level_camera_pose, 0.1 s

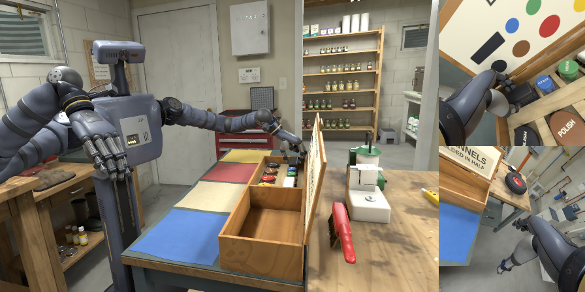R -261 185 589, 0 100 0, 78 0 -62, 96, tips 15 -12 123, 21 106 124, 4 106 125, -13 107 122, -28 104 102. L 285 360 1090, 9 100 -3, -96 10 28, 31, tips 15 -23 124, 24 -69 125, 6 -70 125, -10 -42 56, -22 -41 51. Base. Camera 432, -2 25 97, 100 7 0
R435546397500600500578500438096t500500500i500500500m500500500r500500500l500500500 L571590522509600497404510528031t500500500i500500500m500500500r500500500l500500500 B500500500

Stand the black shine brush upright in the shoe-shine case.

L571591522509600497405510528017t502483496i499508498m500509497l501501501
